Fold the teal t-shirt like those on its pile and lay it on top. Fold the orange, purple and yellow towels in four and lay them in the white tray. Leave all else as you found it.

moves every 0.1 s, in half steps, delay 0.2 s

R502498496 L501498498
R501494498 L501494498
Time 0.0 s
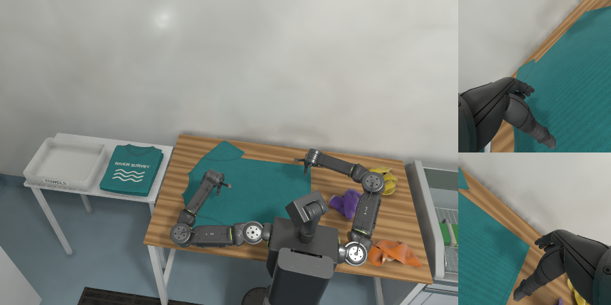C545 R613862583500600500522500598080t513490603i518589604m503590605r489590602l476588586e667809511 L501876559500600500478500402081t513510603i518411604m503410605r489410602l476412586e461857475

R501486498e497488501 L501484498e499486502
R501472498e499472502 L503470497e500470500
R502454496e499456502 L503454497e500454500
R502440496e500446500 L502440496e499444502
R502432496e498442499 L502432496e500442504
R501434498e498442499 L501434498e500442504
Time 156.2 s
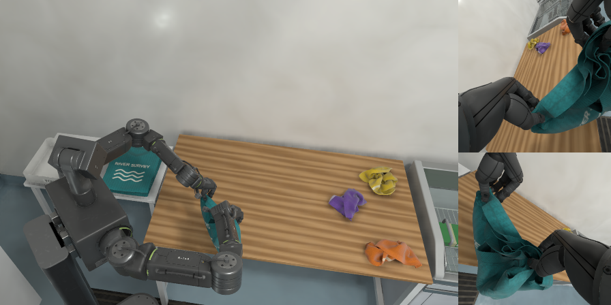C545 R512823471497600496551505586000t515538602i513551606m502548605r489543603l477543592e505755381 L489823503496600498415495447006t512477605i519458606m504460606r489462601l477460592e413768541

hold
hold
hold
hold
hold
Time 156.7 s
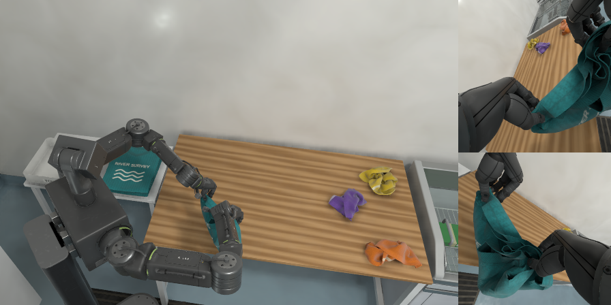C545 R512823471497600496551505586000t515538602i513551606m502548605r489543603l477543592e504755381 L489823502496600498415495447006t512477605i519458606m504460606r489462601l477460592e413768541

hold
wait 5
B499501502
B497505511
B493512526
Lr501503499 B489518541
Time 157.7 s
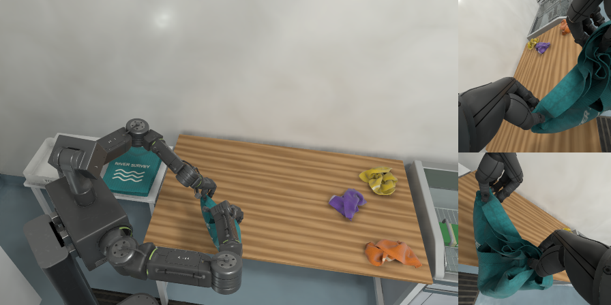C545 R511823472497600496551505586000t515538602i513551606m502548605r489543603l477543592e504755382 L488823503495600498416495447006t512477605i519458606m504460606r489462601l477460592e413768541

B485523553
B482528563
B480531569
B480531571
B480530569
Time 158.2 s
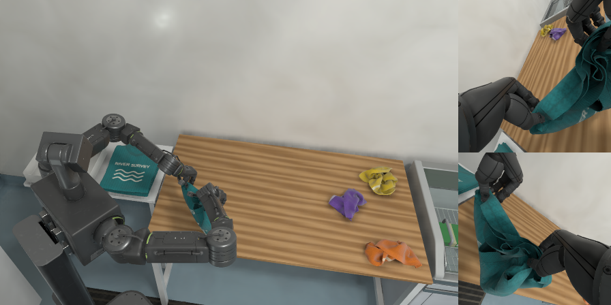C545 R491823496497600495536505593000t515538602i513551606m502548605r489543603l477543592e499755406 L463824523496600497425495434006t511477605i519458606m504460606r489462602l477460592e381768548

B481528565
B484525557
B487520546
B491514533
B495508518
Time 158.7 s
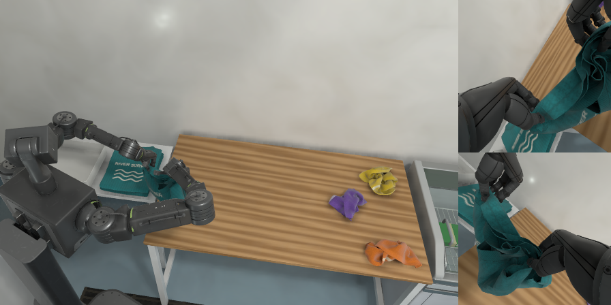C545 R451823526499600495512505599000t516538602i513551606m502547605r489543603l477543592e482755441 L418823545497600496444495417005t511477605i519458606m504459606r489462602l477460592e334768549

B500505509
B503509516
B505517533
B506526549
B508532560
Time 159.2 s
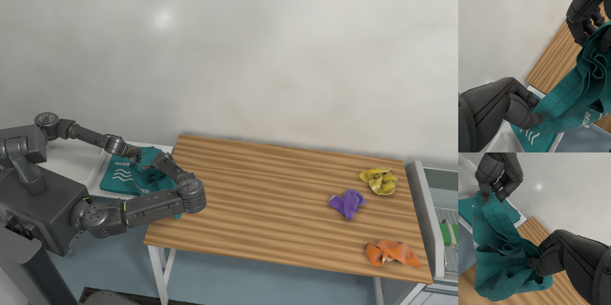C545 R439823534499600495504505600000t516538602i513551606m502547605r489543602l477543592e475755453 L404823550497600496452495413005t510477605i519458605m504459606r489462602l477460592e318768548

L479500504 B508535565
B508533562
Rr500499500 B507529554
B505522541
B503512525
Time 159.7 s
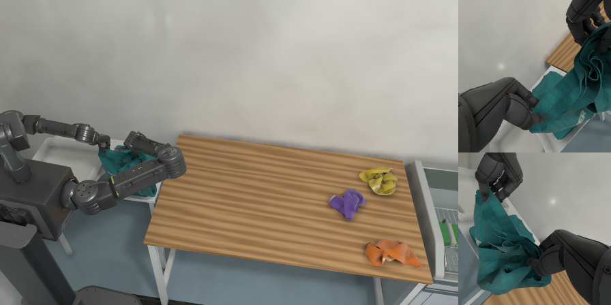C545 R398823563501600494482506598000t516539602i513551606m502547605r489543602l477543592e454755490 L361824571499600495472495404005t510477605i519458605m504459606r489462602l477460592e280768549

hold
hold
hold
hold
hold
